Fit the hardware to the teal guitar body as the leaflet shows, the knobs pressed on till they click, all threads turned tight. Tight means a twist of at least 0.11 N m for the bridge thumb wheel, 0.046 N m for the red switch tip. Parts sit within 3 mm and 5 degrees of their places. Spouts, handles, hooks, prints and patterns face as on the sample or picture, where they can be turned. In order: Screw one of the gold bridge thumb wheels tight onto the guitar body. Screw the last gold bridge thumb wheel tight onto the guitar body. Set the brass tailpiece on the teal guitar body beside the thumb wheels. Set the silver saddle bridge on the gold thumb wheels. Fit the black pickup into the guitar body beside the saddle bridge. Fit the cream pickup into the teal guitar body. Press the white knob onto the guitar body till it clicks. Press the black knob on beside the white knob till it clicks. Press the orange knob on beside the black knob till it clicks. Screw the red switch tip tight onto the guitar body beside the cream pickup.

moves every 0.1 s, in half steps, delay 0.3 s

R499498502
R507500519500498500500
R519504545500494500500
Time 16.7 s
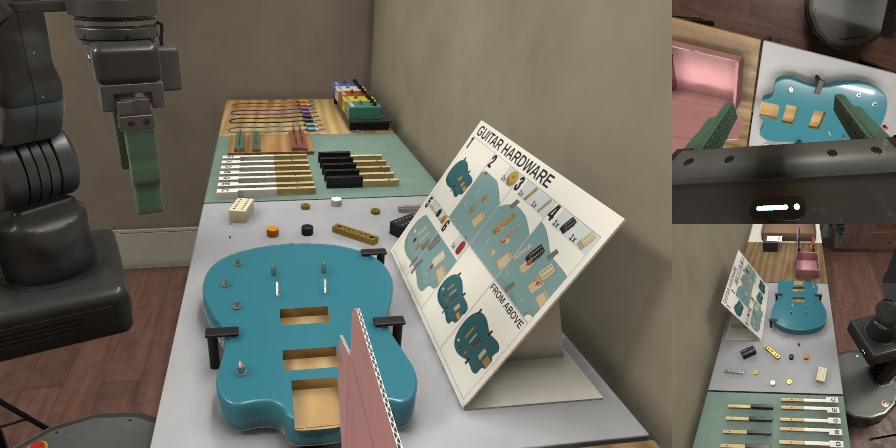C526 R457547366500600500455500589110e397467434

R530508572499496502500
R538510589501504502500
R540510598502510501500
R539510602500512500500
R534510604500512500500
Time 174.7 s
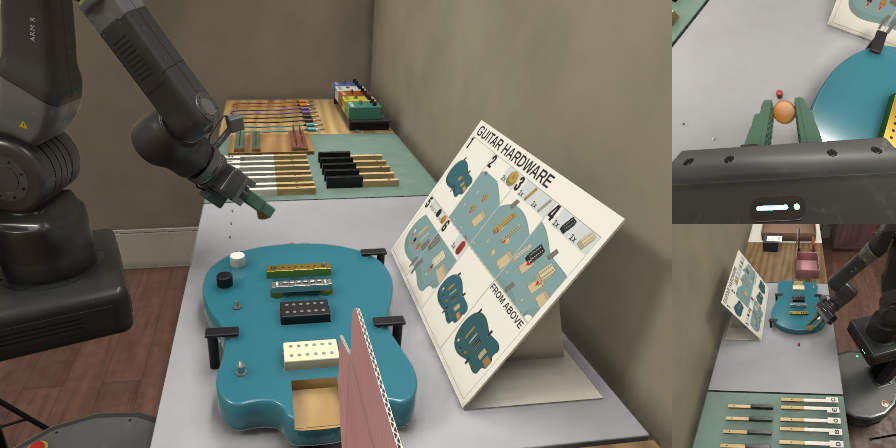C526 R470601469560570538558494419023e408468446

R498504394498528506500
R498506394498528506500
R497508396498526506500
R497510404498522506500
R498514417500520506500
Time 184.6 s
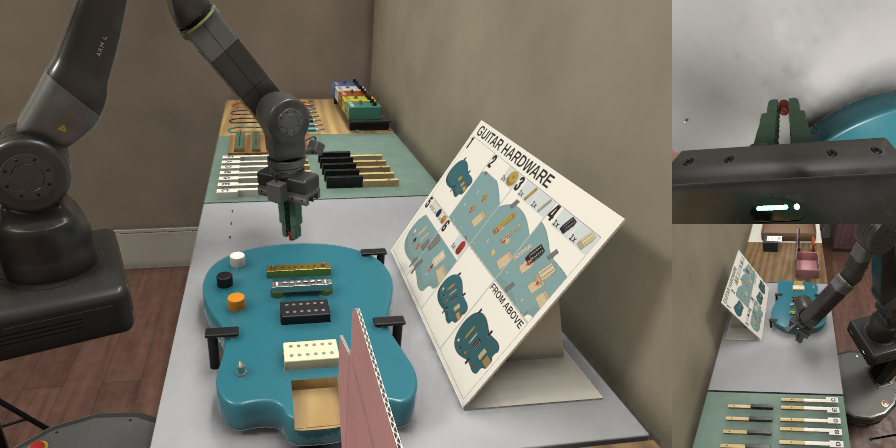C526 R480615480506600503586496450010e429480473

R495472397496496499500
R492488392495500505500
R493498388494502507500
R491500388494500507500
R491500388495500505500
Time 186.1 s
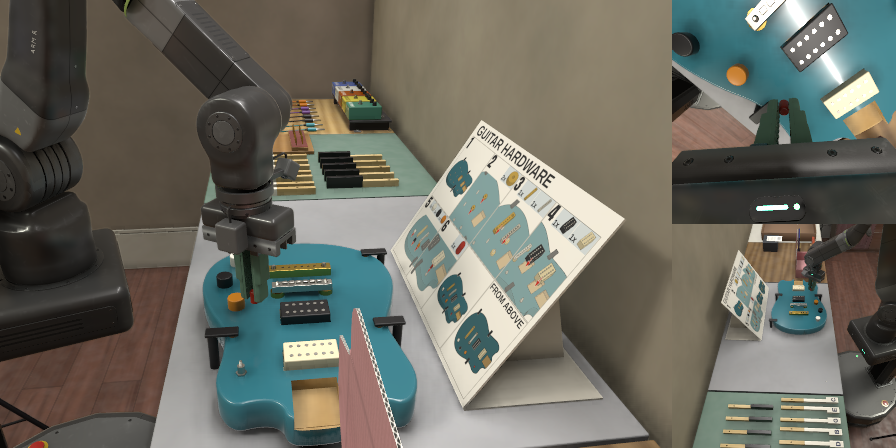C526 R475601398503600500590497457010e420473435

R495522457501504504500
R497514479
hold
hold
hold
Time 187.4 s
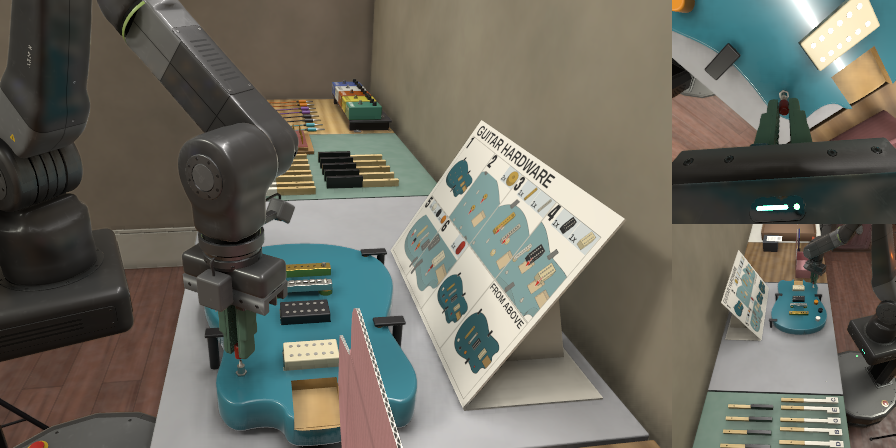C526 R474605379500600500590500456010e427479422

R498510501500492500500
R500508500500454500500
R500504500500412500500
R498502501500394500500
R495500503500390500500
R498500501501388498500
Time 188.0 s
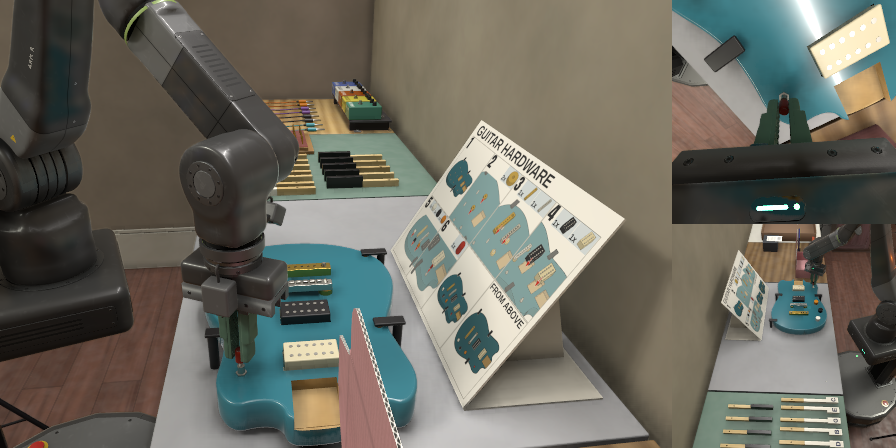C526 R474607379500600500598500478010e428480422

R500500500500390500500
R498502499500390500500
R498502501500396500500
R498500501500436500500
R499498502500476500500
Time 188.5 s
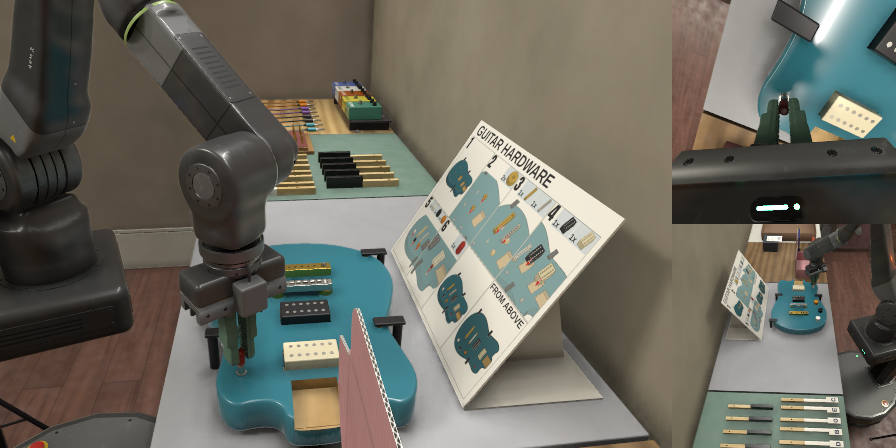C526 R474608379500600500569500573010e429480422

hold
hold
R498502501
R498506501498508499500
R498504499498544499500
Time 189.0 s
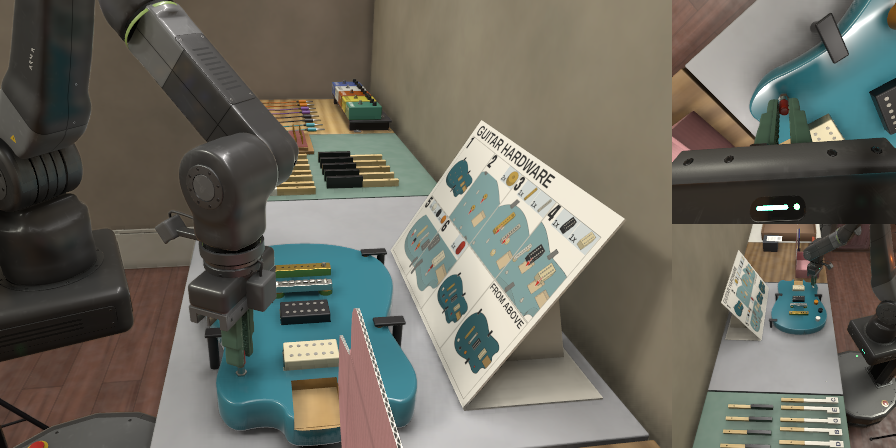C526 R474608379500600500535500594010e429480422

R498502501500580500500
R499502502500598500500
R499502502500602500500
R499502502500602500500
R499502502500604500500
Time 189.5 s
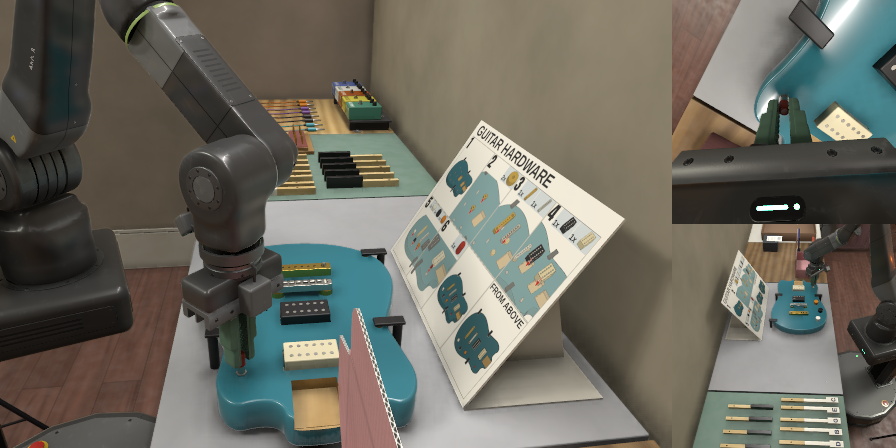C526 R474609379500600500569500573010e429480422

R499502502500604500500
R498502499500602500500
R498502499500602500500
R498502499500604500500
R498502501500604500500
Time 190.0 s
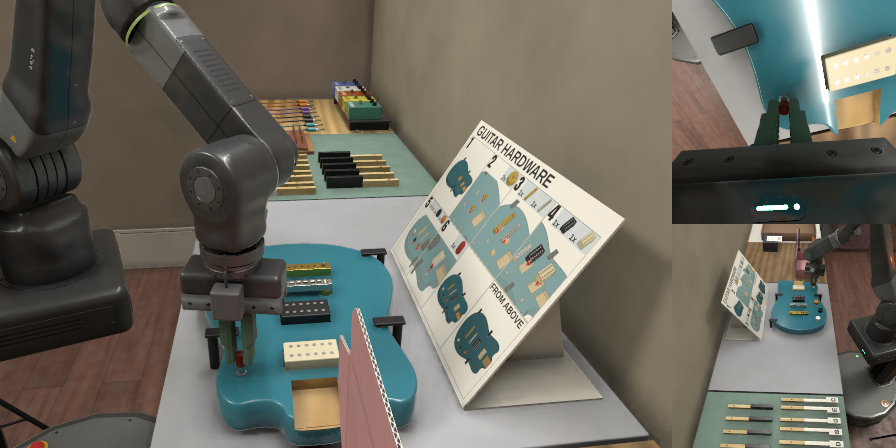C526 R474609379500600500599500486010e429480421

R498502501500604500500
R498502499500602500500
R498502499500602500500
R498502499499604502500
R498502499499596502500
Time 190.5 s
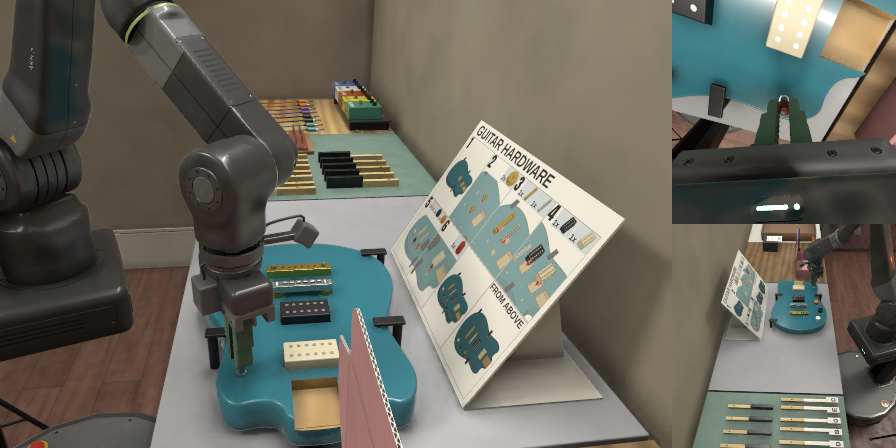C526 R474609379500600500545500411010e429480421

R498502501500560500500
R498502501498522499500
hold
R498502501500502500500
hold
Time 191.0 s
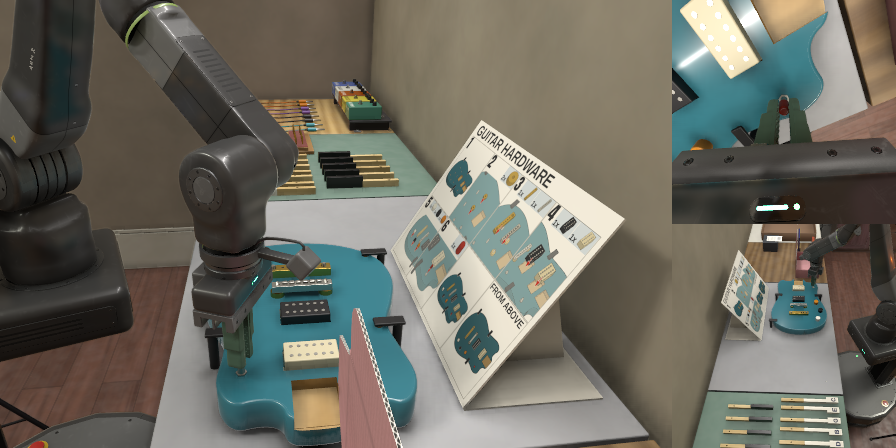C526 R474609379500600500474500404010e429480421

R498502501500500500510
R498502501500500500508
hold
hold
R499498502500492500500
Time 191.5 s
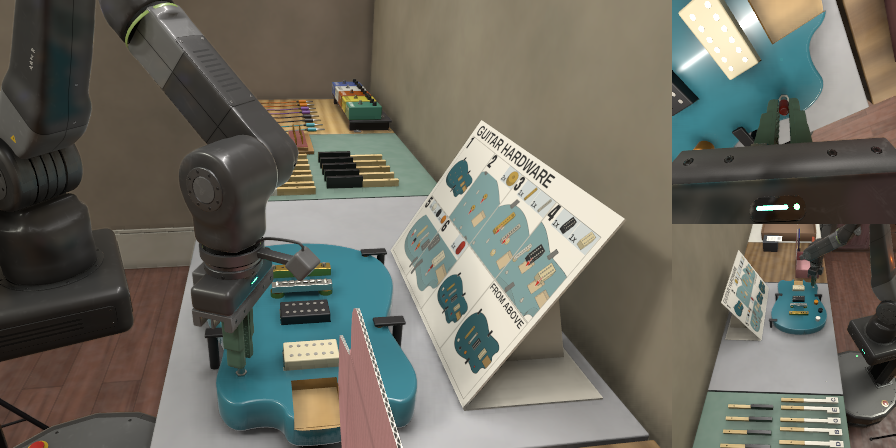C526 R474609379500600500473500404010e429480421

R499498502500454500500
R498498499500412500500
R498500499500392500500
R498500501500390500500
R499498502500390500500
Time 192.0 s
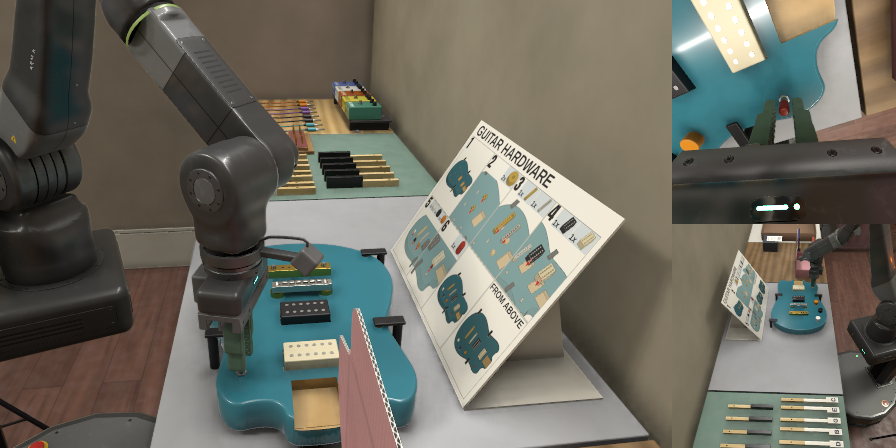C526 R474609379500600500496500400018e429481421

R499498502500388500500
R498498501500388500500
R498500501500390500500
R498498501500390500500
R499498502500388500500
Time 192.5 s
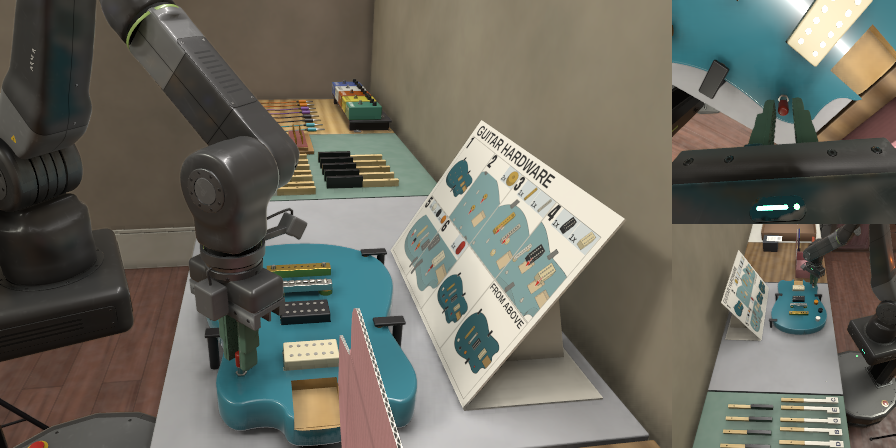C526 R474609379500600500584500446018e430481421

R499498502500388500500
R499500502500390500500
R498500501500390500500
R498498501500388500500
R498498499500388500500
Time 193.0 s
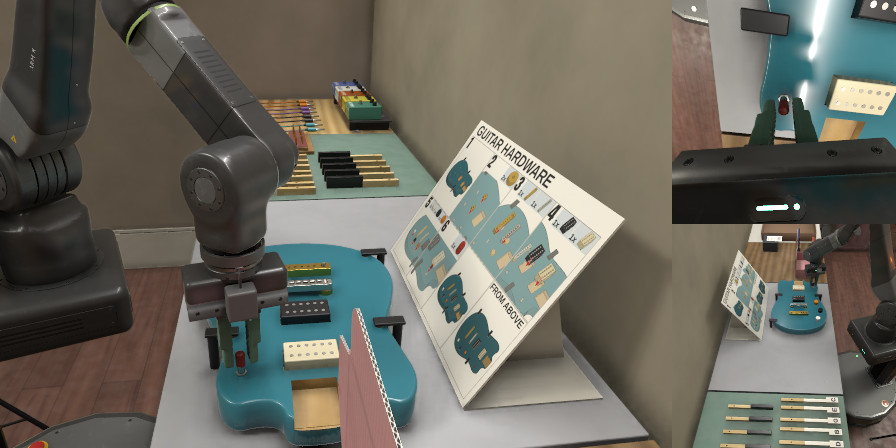C526 R474609379500600500589500546018e429481421

R500498500500390500500
R499498502500390500500
R498498501500388500500
R498500501500388500500
R498500501500390500500
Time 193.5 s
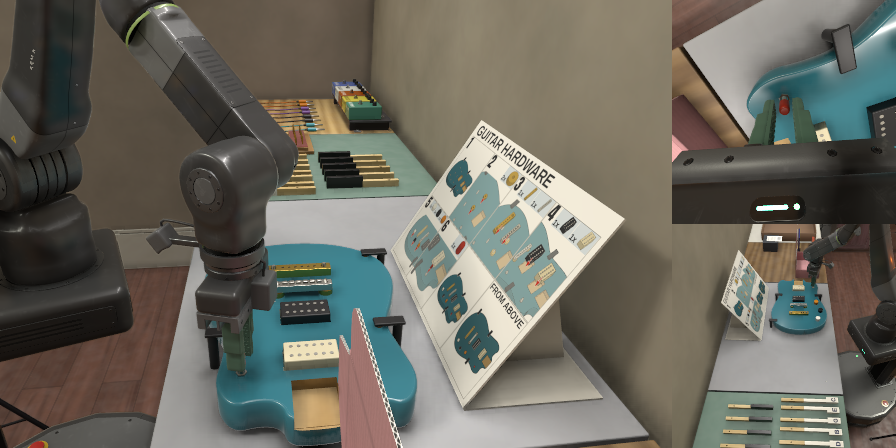C526 R474609379500600500506500600018e429481421

R499498502500390500500
R499498502500390500500
R498498501500388500500
R498498501500388500500
R498498499500390500500
